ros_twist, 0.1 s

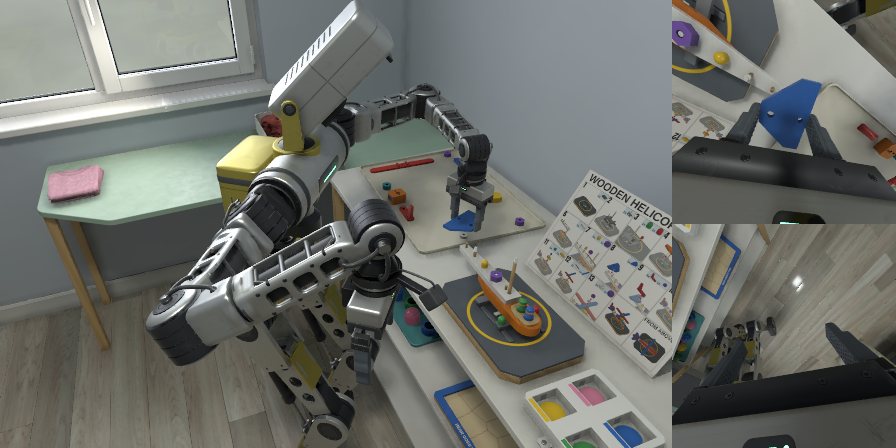R 331 -399 340, 0 0 -100, 0 -100 0, 110. L 390 236 158, 0 1 -100, -86 52 1, 63. Base. Camera 476 -904 917, -30 77 -57, 94 34 -4

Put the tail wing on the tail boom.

right_twist: {linear: {x: 0.000, y: 0.000, z: 0.000}, angular: {x: 0.00, y: 0.00, z: 0.00}}
right_gripper: {position: 0.110}
left_twist: {linear: {x: 0.065, y: -0.104, z: -0.009}, angular: {x: 0.03, y: 0.00, z: -0.94}}
left_gripper: {position: 0.053}
cmd_vel: {linear: {x: 0.000, y: 0.000}, angular: {z: 0.00}}
